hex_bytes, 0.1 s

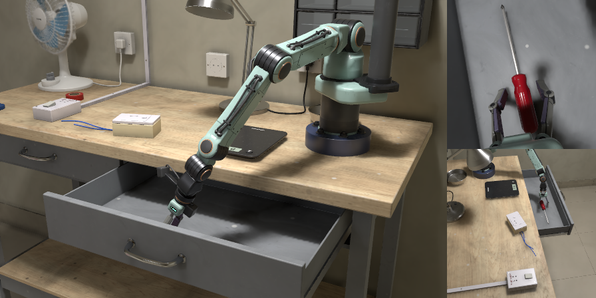R -135 597 1061, -40 89 21, 47 0 88, 52. Camera 617, 0 35 94, 100 0 0

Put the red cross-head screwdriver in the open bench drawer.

8238017BB8008008006E7
